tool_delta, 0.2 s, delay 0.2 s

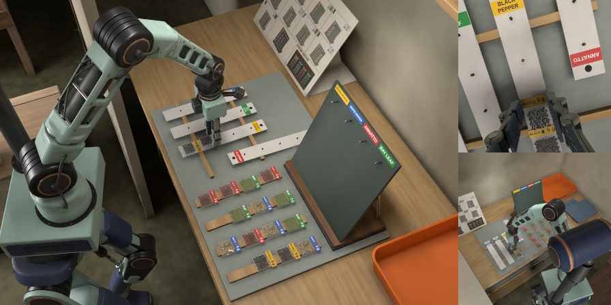R -84 1244 995, 0 100 1, 38 1 -93, 36. Base. Camera 1303, -2 80 60, 100 3 0

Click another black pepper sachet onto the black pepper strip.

R503500513500500500495 B500500500
